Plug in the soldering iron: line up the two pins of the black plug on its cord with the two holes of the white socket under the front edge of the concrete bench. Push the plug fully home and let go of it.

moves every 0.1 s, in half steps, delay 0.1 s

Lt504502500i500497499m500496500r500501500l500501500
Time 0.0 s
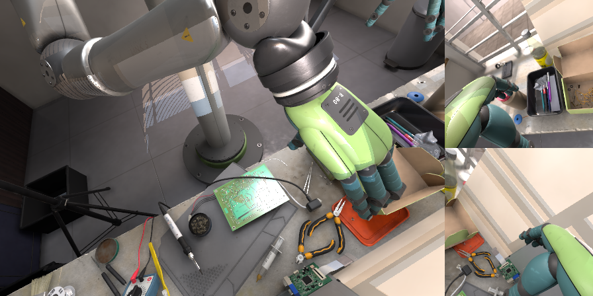C557 R528568284501600500572499430096t515488623i521606624m504606625r487607622l472604602e432543326 L587576367500600500428500570096t515512623i521394624m504394625r487393622l472396602e539556459

Lt525513493i502485493m500480495r500513501l501513506
Lt528519489m500479494r500526503l498517507
Lt527517487i502486492m500482493r498528502l495525507
Lt525509487i502488492m500489496r498527498l497525504
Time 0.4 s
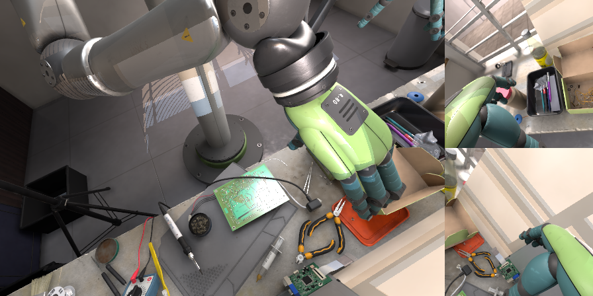C557 R527568284501600500572499430096t515488623i521606624m504606625r487607622l472604602e432543326 L587576367500600500428500570096t540525616i523381618m504375621r487412624l471410609e539556459

Lt527505486i501491494m500494498r500526495l502524501
Lt527499486r502525492l506522498
Lt526498484r503523489l508521495
Lt524498480r503521487l508520493
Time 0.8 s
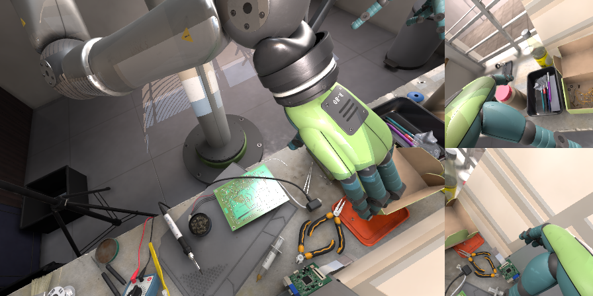C557 R527568284501600500572499430096t515488623i521606624m504606625r487607622l472604602e432543326 L587576367500600500428500570096t569526604i524372612m504367618r487441619l471437611e539556459

Lt522496479r503519485l507518491
Lt519497477r502516484l505513491
Lt517493478r502510486l504507493
Lt514492479r501505489l503504494
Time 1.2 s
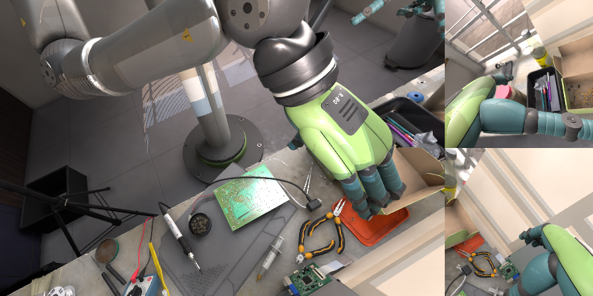C557 R528568284501600500572499430096t515488623i521606624m504606625r487607622l472604602e432543326 L587576367500600500428500570096t601520576i524371612m504367618r491468599l480462599e539556459

Lt512490479r500502490l503503494
Rm500498500 Lt510490478r500501491l502503494
Ri498500500m500481499r500489501l500498501 Lt508490480r500500492l502502494
Ri496500500m500456485r500458494l502476507 Lt506491482r500499492l502502493
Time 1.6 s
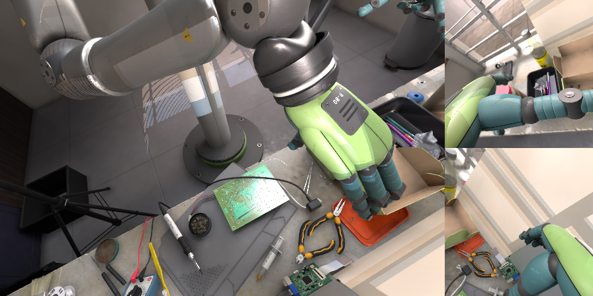C557 R528568284501600500572499430096t515488623i521606624m504605625r487606622l472604602e432543326 L587576367500600500428500570096t617508549i524371612m504367618r491471586l481467592e539556459

Ri495500500m502445462r502437467l506446496 Lt504493486r500498493l502501493
Rm502458456r503449447l507439468 Ll502501493
Ri498500500m502482469r502476456l505461455 Ll502500493
Rr501496479l501489465 Ll502500493
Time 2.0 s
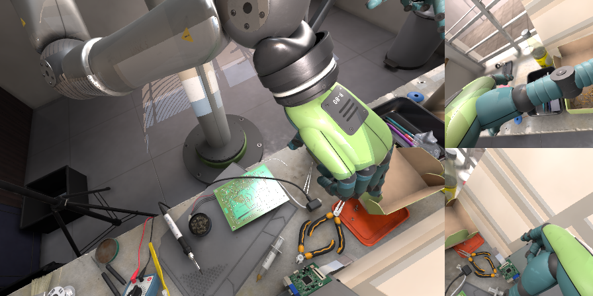C557 R528568284501600500572499430072t515488623i516604624m506545585r490540581l478542587e432543326 L587576367500600500428500570096t623497533i524371612m504367618r491470577l481469583e539556459

Rm500499494l500501483 Ll502500493
Ri500499500m500500495r500501495 Ll501499493
R499502502500498500500t500506501i500494501l501500497 L500502503501502498500l501499494
R497506500500496503500t500511501i500489501 L502508504502504497500
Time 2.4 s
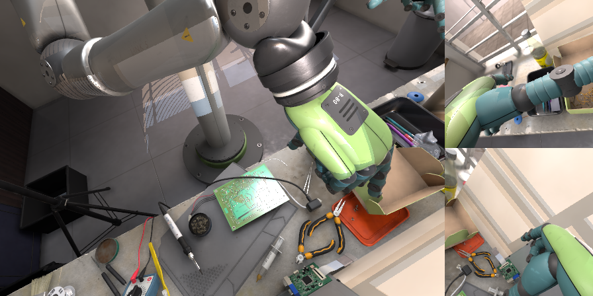C557 R528568284501600500572499430071t515488623i516604624m506544575r490540568l478539561e432543326 L587577367500600500429500570096t623496533i524371612m504367618r492469577l481468575e539556459

R493512502499490507500t500512501i500485501 L503516510503510492500
R489518504500484510500t500513500i500486500 L505526517507516488500
R484524508502478514500t500513500i500487500 L507534523512524482500
R480532509501472518500t500513500i500487500 L509546530515530474500
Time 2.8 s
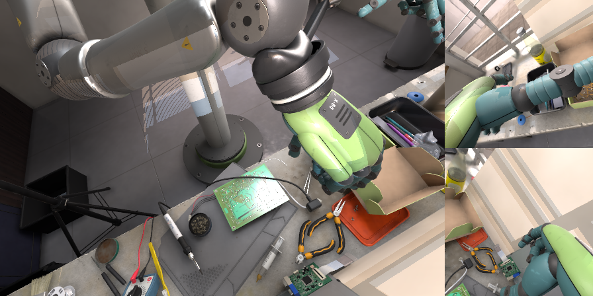C557 R526571284495600499578504437047t515503624i516587625m506544574r490540566l479539560e431543326 L588581370507600504435502576096t623496533i524371612m504367618r492469578l481468572e539556462

R476538511501464521500t500513500i500487500 L510556539519538469500
R470544515503458522500t500511500i500488500 L510564546525544466500
R468548515504454521500t500510500i500490500 L511570550528548461500
R468546518505452519500t500509500i499496500 L510570551529550460500
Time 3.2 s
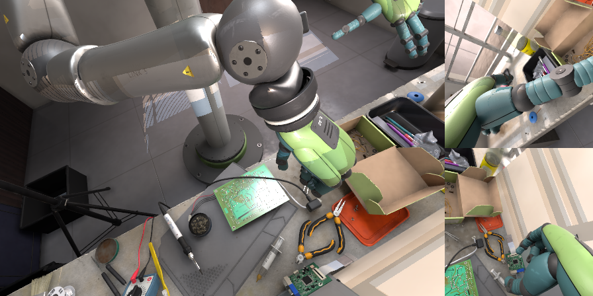C557 R519580287479598497591518461024t515518624i516571625m506544574r490540566l479539560e428541323 L591593379534593514462501592096t623496533i524371612m504367618r492469578l481468572e542553475

R469544519505452517500t500505500 L508566547529550460500
R469544519506450515500t501515496i502483495m500500499r500500499l500500498 L507566546531552458500
R471542518507450511500t500501500i500497500m501500500r500499500l500500499 L505562542531550458500
R471542518507450508500t501508498i501492498m500500499r500500499 L503562538532550459500
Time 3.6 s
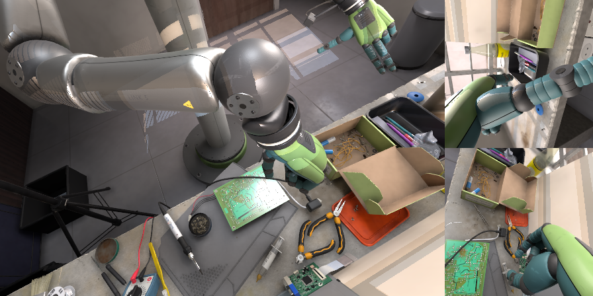C557 R512589291470595491595530497007t516530623i516560623m506544574r490540566l479539559e425540321 L594607390566574513497485599096t623496533i524371612m504367618r492469578l481468572e545548486

R472542519508450506500t502524491i503480491m500500498r500501498l500500498 L500558533534552458500
R472542519509450505500t500503500i500498500m499500500r500501500l500500501 L498556529534552458500
R475540519508450499500t499491503i498512504m500500501r500500501 L493556522532552459500
R474542520510450497500t499487504 L491554518534554458500
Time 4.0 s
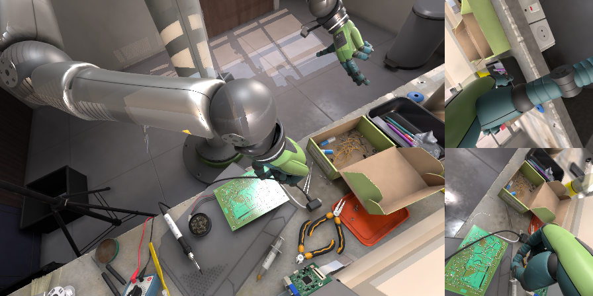C557 R506598295471594484588533535000t516539621i517554622m506544573r490541565l479539559e423539320 L595619396589546497525457587096t623497533i524371612m504367618r492469578l481468572e546546491

R475542521509452495500i499509502 L486552514532554456500
R477542523509450492500 L480552509532554456500
R480542522509450489500 L475550503532554456500
R483540522510454487500 L473548502529556457500
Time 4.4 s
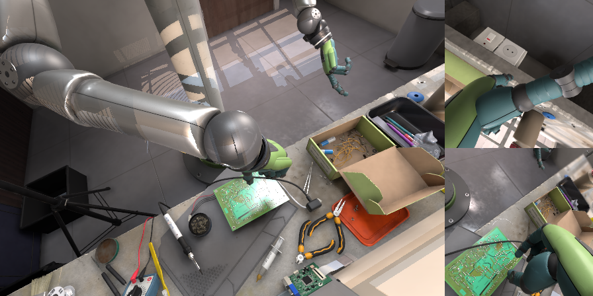C557 R502607299480596482573527563012t515528624i515566626m506544574r490540566l478539560e420540321 L592628398593523471536432563096t623497533i524371612m504367618r492469578l481468572e543548491

R483540525510456485500 L467548500528556458500e482514488
R483540525509454482500 L460548499528556456500e491512483
R486538524509456482500 L457544494525556456500
R487534526509460479500 L453542496521554461500
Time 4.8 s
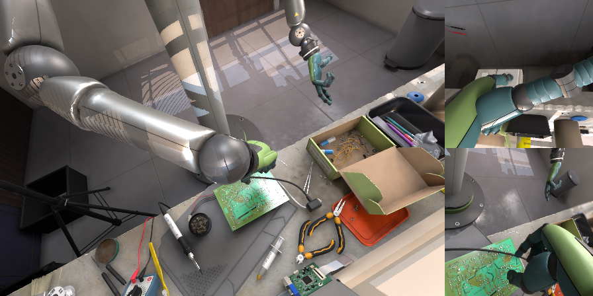C557 R499615304497599484549515586012t515527624i515566626m506544574r490540566l478539560e419542323 L584638396578504437530410532096t623497533i524371612m504367618r492469578l481468572e539551488

R489530524507466478500 L454536497517548465500
R491526518506470482500 L456530498515542468500
R493522515505476484500 L460524499511536473500
R494518513504480485500 L466520501509530479500
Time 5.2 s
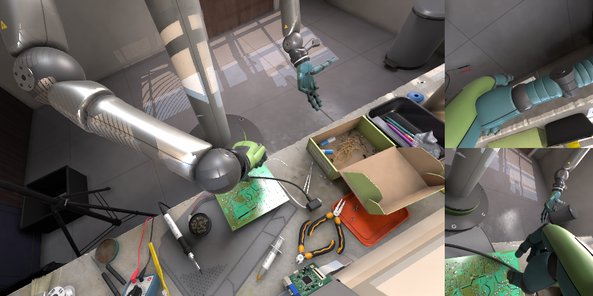C557 R497623310517598492524504597012t515527624i515566626m506544574r490540566l478539560e419544326 L571647395547496412509401509096t623497533i524371612m504367618r492469578l481468572e541552483

R494514511504484488500 L473516502508524483500
R498508509502490491500 L480512499504518488500
R499506504501494496500 L487506500501510493500
R499502502
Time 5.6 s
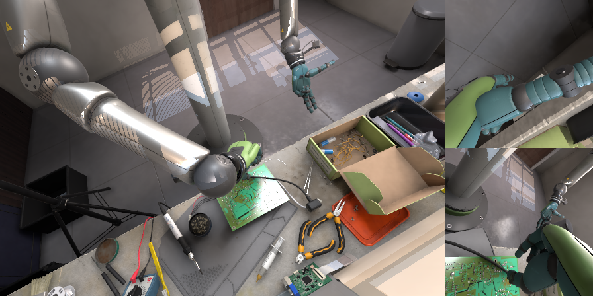C557 R496625312525597496514500599012t515527624i515566626m506544574r490540566l478539560e419545327 L566650395531495405499400505096t623497533i524371612m504367618r492469578l481468572e542552479

hold
hold
Lt500501502
Lt496502522
Lt492497535
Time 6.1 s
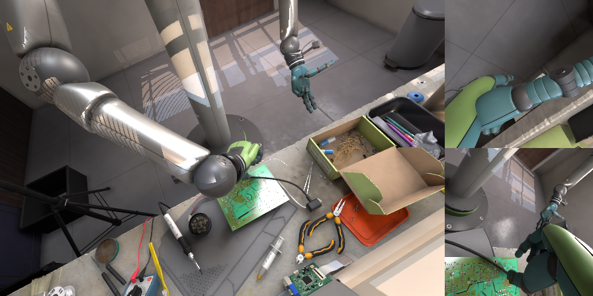C557 R496626312525597497513500599012t515527624i515566626m506544574r490540566l478539560e419545327 L565650395530495405498400505096t623496534i524371612m504367618r492469578l481468572e541553479

Lt486486536
Lt479474535
Lt472466532
Lt465461525
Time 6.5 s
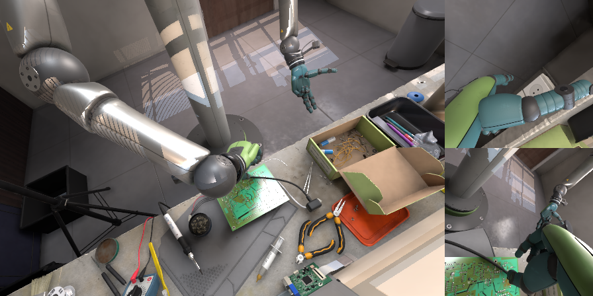C557 R496626312525597497513500599012t515527624i515566626m506544574r490540566l478539560e419545327 L565650395530495405498400505096t609483576i524371612m504367618r492469578l481468572e541553479

Lt456456509
Lt454457493
Lt462471486
Lt475485488
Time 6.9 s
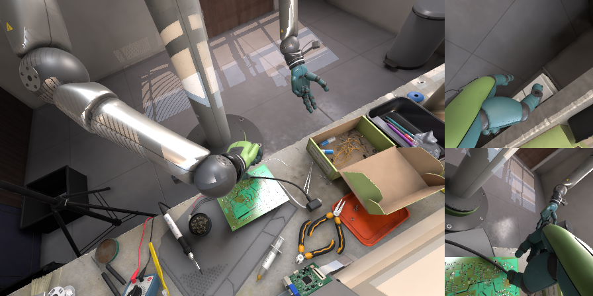C557 R496626312525597497513500599012t515527624i515566626m506544574r490540566l478539560e419545327 L565650395531495405498400505048t559432599i524371612m504367618r492469578l481468572e541553479

Lt485494494
Lt490497498
Rt500503500i500497500
R503506500t500510498i501490498m500500499r500500499l500500499 Lt501500499
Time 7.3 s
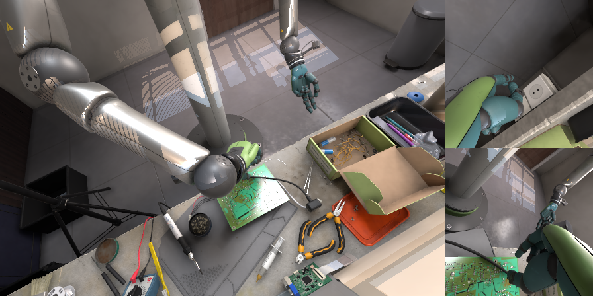C557 R496626312525597497513500599012t515527624i515566626m506544574r490540566l478539560e419545327 L565650395531495405498400505033t532417588i524371612m504367618r491469578l482468572e541553479

R504514498t500503500i500498500m500500501r500500501l501500500 Lt504501499
R505522497500498500500t501511497i502490497m500500499r500500499l501500499 Lt505501499
R508526496t500497501i500503501m500500501r500500501l501500500 Lt505500499
R510530497500496500500i499503501 Lt505500499
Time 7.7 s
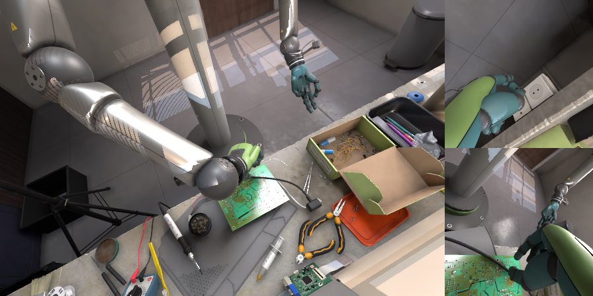C557 R497628312525597497513500599003t515534624i516560625m506544574r490540566l479539559e422546328 L565650395531495405498400505033t534417587i524371612m504367618r491469578l482467572e541553479

R507530498 Lt505500499
R505526497 Lt505500498
R501522498 Lt504499498
R500516500 Lt504499498
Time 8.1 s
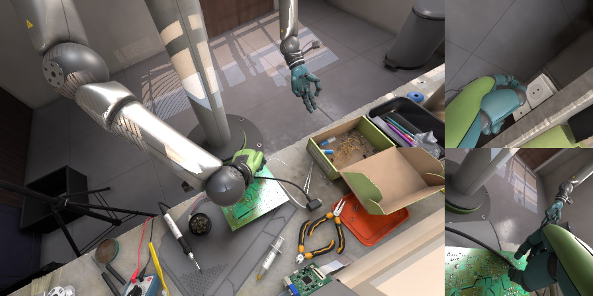C557 R499635311526597498511500599007t515531624i515562626m506544575r490540566l479539559e429546329 L565650395531495405498400505033t540417586i524371612m504367618r491469578l482467572e541553479

R500510500 Lt504499498
Lt504499497
Lt504499497
Lt504499497
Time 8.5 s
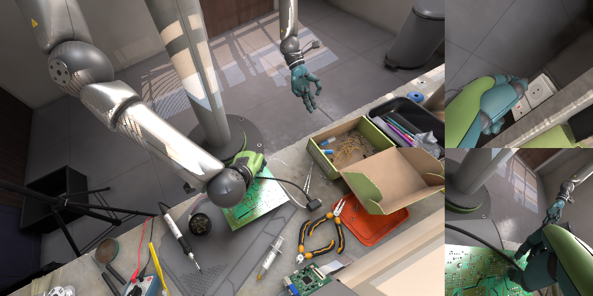C557 R499636311526597498511499599007t515531624i515562625m506544575r490540566l479539559e431546330 L565650395531495405498400505032t545416583i524371612m504367618r491469578l482467572e541553479

Lt503499497
Rt500503500i501497500 Lt502499498
R500506500t500506500i501495500
R500502500 Lt499501501
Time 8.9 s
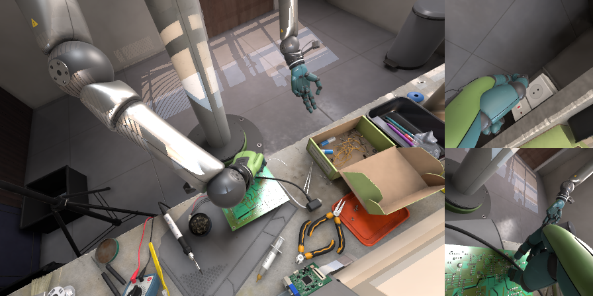C557 R499636311526597498511499599007t515531624i515562625m506544575r490540566l479539559e431546330 L565650395531495405498400505030t549414579i524371612m504367618r491469578l482467572e541553479

Rt500505500i501494500
Rt500505500i501494500
Ri501494500
Rt500505500i501492499
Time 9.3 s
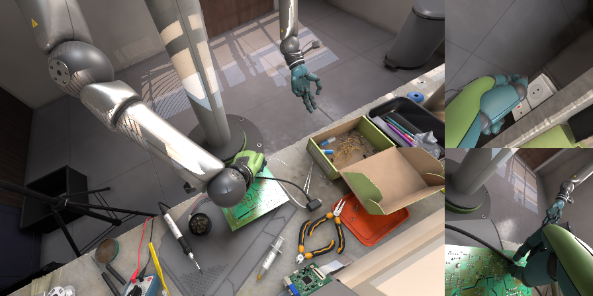C557 R499636311526597498511499599000t515538625i516558626m506544575r490540566l479539559e431546330 L565650395531495405498400505031t548415580i524371612m504367618r491469578l482467572e541553479

Rt500505500i501492498 Lt501499500
Rt500506500i501491498
Rt500506499
Rt500507497i501490497m500500499r500500499 Lt500500499
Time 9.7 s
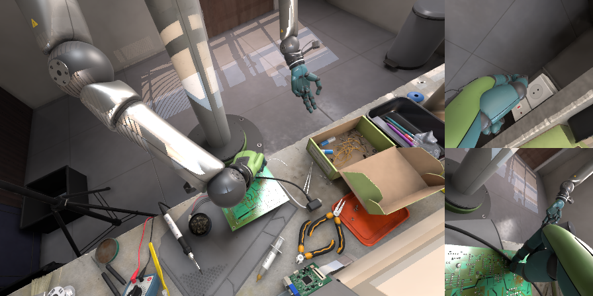C557 R499636311526597498511500599000t515541625i516555626m506544575r490540566l479539559e431546330 L565650395531495405498400505031t549415580i524371612m504367618r491469578l482467572e541553479

R498500499t502519492i504479492m500500497r500500497l500500498
R498496499t503530485i506469484
R501488498t504534483i507466482m500500497r500500497l500500497
R503482500t502527488i505474488m500500497r500500497
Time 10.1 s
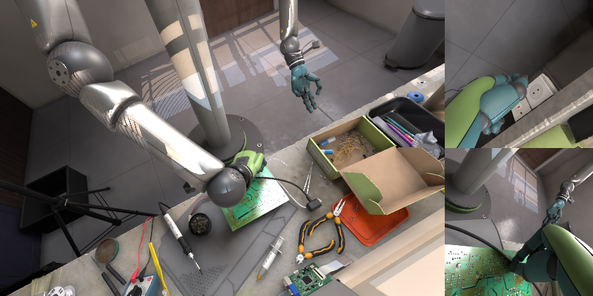C557 R499636311525597497511500599000t515541625i516552626m506544572r490540564l479539558e430546329 L565650395531495405498400505030t549414579i524371612m504367618r491469578l482467572e541553479

R502480501t501517493i503483493m500500497r500500497l501501498
R502480501t501516494i503484494m500500497r500500497l501501498
R503482500m500500497r500500497l501501498
R503484500t503517493i503483493m500500497l500500498
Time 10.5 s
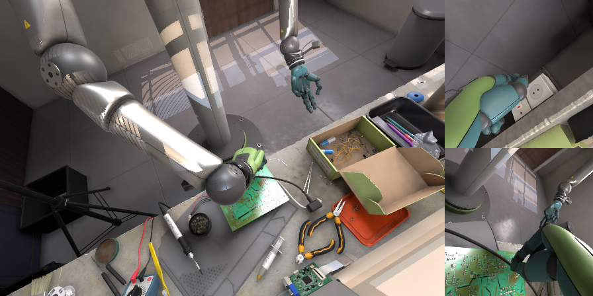C557 R499631311525597497511500599000t514543625i517551626m506544569r490540561l479540555e427546328 L565650395531495405498400505031t549414579i524371612m504367618r491469578l482467572e541553479

R500492500t503522492i504479491m500500497r500501497l500500498
Rt504526490i505477489m500500497l500500498
Rt502502499i500501500m500501500r499502500l500501500
Rm500500504r499500504l500500503
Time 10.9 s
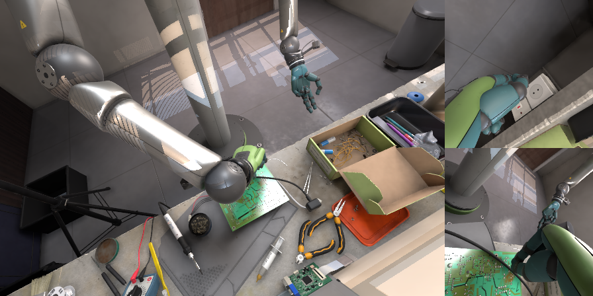C557 R500629311526597497511500599000t513541625i517549625m506544565r490541558l479540552e426546328 L565650395531495405498400505031t549415579i524371612m504367618r491469578l482467572e541553479

Rt504518493i503483493m500499505l500499504
Rt505532485i506469484m500500501r500501500l500500501
Rt503523491i504477490m500500497r500501497l500501498
Rt503510496i502490496m500500497l501501498
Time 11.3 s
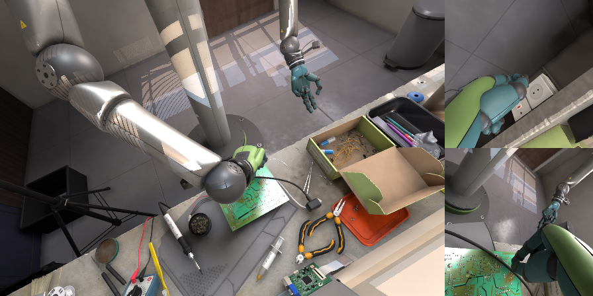C557 R499629311525597497511500599000t513543624i517551626m506544569r490541561l478540555e426546328 L565650395531495405498400505031t549415579i524371612m504367618r491469578l482467572e541553479

Rt503501499i500499499m500500497r500501497l501501498
Rt503501499i500499500m500501500r500501500l501500500
Rt502503498i500497499m500500502r500500502l500499501
R497500500l500500501
